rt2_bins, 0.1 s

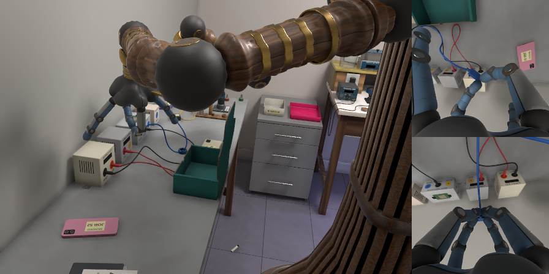R 714 -122 1061, 55 3 -84, 66 60 46, 11, tips 0 -8 178, 10 1 179, 1 22 179, -19 -2 177. L 679 106 1029, 11 -18 -98, -62 76 -21, 2, tips 0 12 163, 132 0 168, 0 -9 160, -133 0 168. Base. Camera 329 1040 1465, 13 -90 -42, -98 -17 5

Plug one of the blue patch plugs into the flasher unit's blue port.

0 129 112 128 129 128 130 255 128 128 128 128 128 128 128 128 128 128 128 128 132 110 133 116 122 104 255 128 128 128 128 128 128 128 128 128 128 128 128 128 128 128
